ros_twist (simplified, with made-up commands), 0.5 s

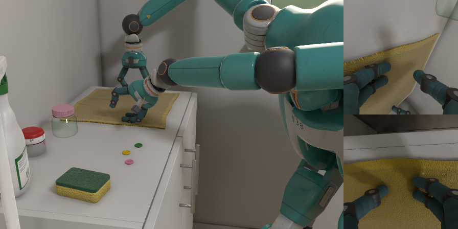R 258 -653 19, -1 -1 -100, -70 71 0, 37, tips 0 -28 145, 12 26 147, -12 26 146. L 419 -461 37, 27 -73 -63, 58 -40 71, 36, tips 0 28 146, 12 -23 146, -12 -27 146. Camera 895 457 429, -54 -75 -37, -81 58 1

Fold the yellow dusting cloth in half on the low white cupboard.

right_twist: {linear: {x: -0.035, y: 0.049, z: -0.001}, angular: {x: 0.00, y: 0.01, z: 0.03}}
right_gripper: {position: 0.039}
right_thumb: {thumb_x: 0.000, thumb_y: 0.000, thumb_z: 0.000}
right_index: {index_x: 0.000, index_y: 0.000, index_z: 0.000}
right_middle: {middle_x: 0.000, middle_y: 0.003, middle_z: 0.000}
left_twist: {linear: {x: -0.037, y: 0.042, z: -0.005}, angular: {x: 0.29, y: 0.12, z: 0.03}}
left_gripper: {position: 0.040}
left_thumb: {thumb_x: 0.000, thumb_y: 0.000, thumb_z: 0.000}
left_index: {index_x: 0.000, index_y: -0.007, index_z: 0.002}
left_middle: {middle_x: 0.000, middle_y: 0.000, middle_z: 0.000}
